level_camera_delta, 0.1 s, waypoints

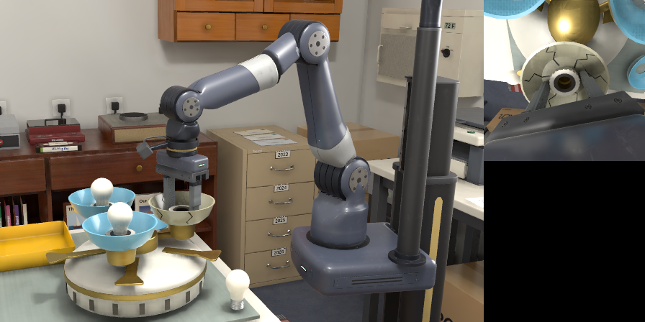R -116 427 1233, 0 100 0, -75 0 66, 63. Base. Camera 606, 1 25 97, 100 -2 0

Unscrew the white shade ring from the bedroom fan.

R500500500500501500500 B501500500
